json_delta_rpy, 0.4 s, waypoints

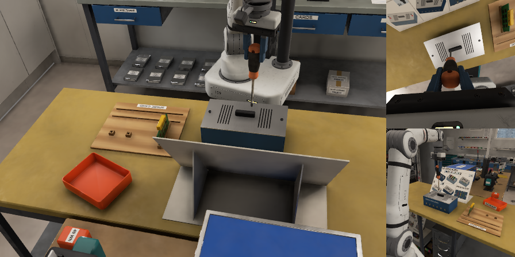R 487 235 1186, 1 0 -100, 4 -100 0, 31. Camera 1295 542 1712, -62 -40 -67, -49 87 -7

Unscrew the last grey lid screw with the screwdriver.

{"arm": {"position": {"x": -12.4, "y": 43.3, "z": 0.2}, "rotation": {"roll": 0.6, "pitch": 0.6, "yaw": -54.0}, "grip": 0.00}}
